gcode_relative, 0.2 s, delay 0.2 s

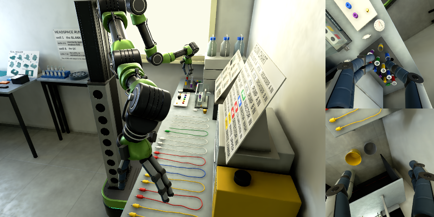R 341 -878 323, 17 -27 -95, 91 -33 26, 126, tips 0 -75 146, 12 74 147, -12 74 147. L 415 523 162, 3 -4 -100, -70 71 -5, 24, tips 0 21 145, 12 -20 147, -12 -20 147. Base. Camera 458 -1247 757, -13 87 -47, 99 13 -3

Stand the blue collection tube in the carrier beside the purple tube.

T2 G91 G1 X-1.0 Y1.7 Z-6.6 A0.1 B0.2 C0.2 S24.2
